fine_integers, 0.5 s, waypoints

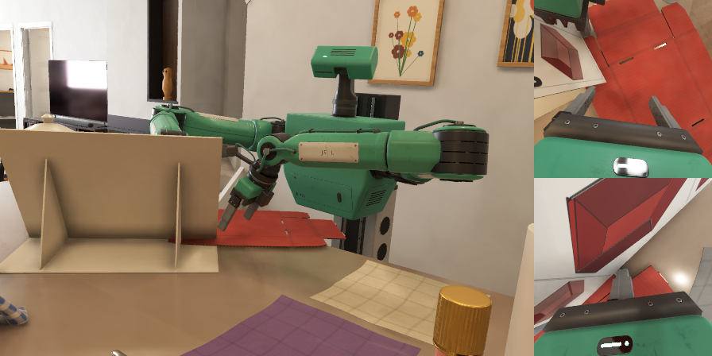R 662 -58 934, 10 3 -99, 30 -95 0, 0. L 529 47 970, 12 -46 -88, -97 -26 0, 100. Base. Camera 1220 814 1286, -70 -68 -20, -70 71 6
66219,-5778,93367,-30859,-4725,-1624,0,52902,4724,96970,22058,-16927,5623,9988,0,0,0

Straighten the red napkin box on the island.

65530,-5988,93319,-30851,-4727,-1623,28,50534,3469,95009,21965,-16968,5629,9987,3,2,0
